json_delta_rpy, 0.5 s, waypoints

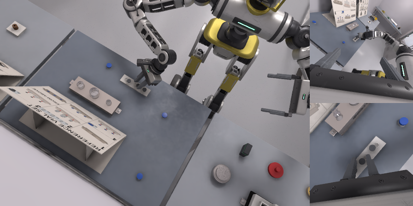R 441 -309 41, 40 -37 -84, -69 -73 0, 26. L 392 150 340, 8 -89 -45, -89 -26 36, 110. Base. Camera 920 -131 1088, -38 -6 -92, -43 89 12

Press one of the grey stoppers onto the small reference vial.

{"right": {"position": {"x": 0.6, "y": -0.2, "z": -10.9}, "rotation": {"roll": 0.0, "pitch": 0.0, "yaw": 0.8}}, "left": {"position": {"x": 0.1, "y": 0.2, "z": -0.1}}}
